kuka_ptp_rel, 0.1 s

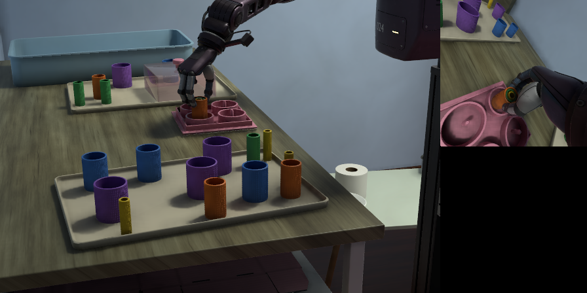R joints 57 73 -73 119 61 -46 25, 452 -228 68, 0 2 -100, 89 47 1, 28, tips 12 17 105, 20 58 105, 5 57 105, -8 36 47, -18 35 42. Torso joints 633. Base. Camera 745 1162 475, -22 -91 -34, -97 24 -2

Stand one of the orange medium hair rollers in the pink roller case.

PTP_REL {A1 -0.08, A2 -0.14, A3 -0.03, A4 -0.07, A5 -0.17, A6 0.03, A7 0.10}
GRIP(13.8)
SET_thumb({thumb_x -1.4, thumb_y -6.2, thumb_z 1.8})
SET_index({index_x 0.9, index_y 2.7, index_z 0.4})
SET_middle({middle_x -0.7, middle_y 2.7, middle_z 0.8})
